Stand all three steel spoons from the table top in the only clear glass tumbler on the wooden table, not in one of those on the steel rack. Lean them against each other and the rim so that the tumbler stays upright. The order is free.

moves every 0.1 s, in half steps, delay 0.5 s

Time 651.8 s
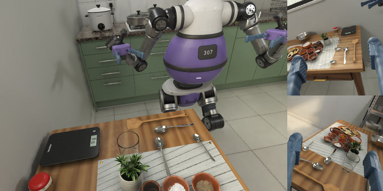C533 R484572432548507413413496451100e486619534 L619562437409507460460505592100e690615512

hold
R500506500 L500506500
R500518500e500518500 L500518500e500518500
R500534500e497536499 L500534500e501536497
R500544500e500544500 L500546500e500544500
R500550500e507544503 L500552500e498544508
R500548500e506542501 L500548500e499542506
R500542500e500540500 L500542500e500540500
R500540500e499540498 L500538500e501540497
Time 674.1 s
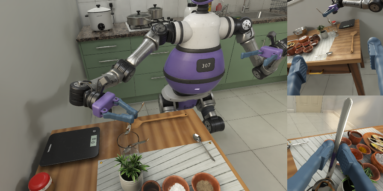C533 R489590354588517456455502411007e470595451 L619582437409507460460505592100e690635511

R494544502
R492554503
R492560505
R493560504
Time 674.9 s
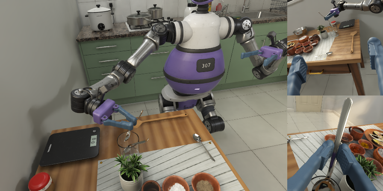C533 R487601355588517456455502411007e471598452 L619582437409507460460505592100e690635511

R500506500
hold
R500500500
hold
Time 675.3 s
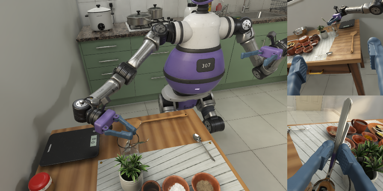C533 R486611355588517456455502411007e472599452 L619582437409507460460505592100e690635511

R500500500500500500527
hold
hold
hold
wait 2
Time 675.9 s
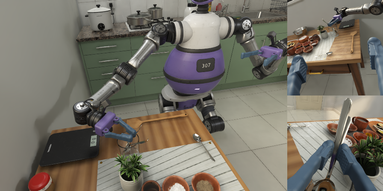C533 R486613356588517456455502411007e473599452 L619582437409507460460505592100e690635511

R498496501
R495480508504500502500
R494464513511502507500e483508518
R504458514519504512500
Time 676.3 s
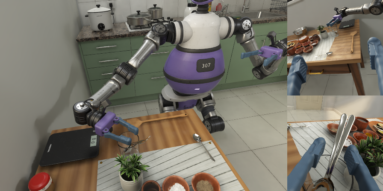C533 R486613356588517456455502411034e473599452 L619582437409507460460505592100e690635511

R519460512524504516500
R534464509528506518500
R546468509529508520500
R555474508527510521500
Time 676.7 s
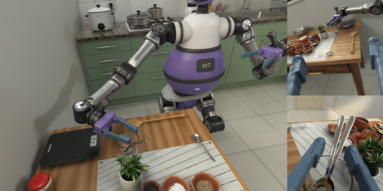C533 R485610357588520456454504411034e470600454 L619582437409507460460505592100e690635511

R562478508526512519500
R571486507526514519500
R577496506525514520500
R581506505523516521500
